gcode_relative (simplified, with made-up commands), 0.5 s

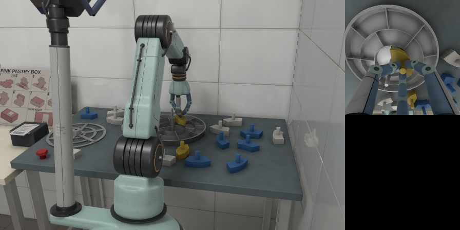R 479 -7 82, 0 -1 -100, -46 -89 1, 10, tips 0 -13 146, 12 6 146, -11 6 146. Base. Camera -802 -294 600, 90 23 -37, 23 -97 -2

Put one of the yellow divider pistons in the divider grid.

G91 G1 X0.4 Y0.4 Z-3.9 A0.0 B0.0 C0.0 S0.0
